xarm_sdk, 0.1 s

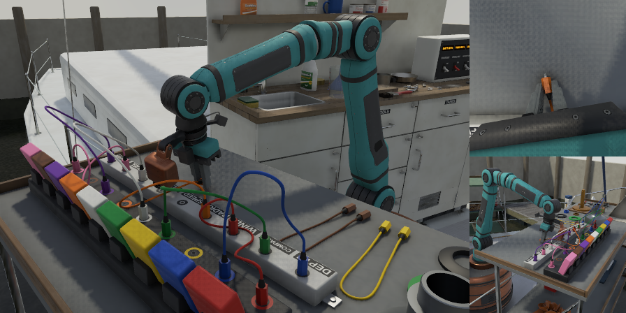R 657 -332 26, -22 4 -98, 17 99 0, 17. Camera 1389 131 436, -83 -42 -37, -46 89 0
arm.set_servo_cartesian([656.6, -331.6, 26.4, 179.9, -12.7, 170.4])
arm.set_gripper_position(128)

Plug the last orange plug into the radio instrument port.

arm.set_servo_cartesian([660.1, -331.4, 62.2, 179.9, -6.3, 167.9])
arm.set_gripper_position(0)
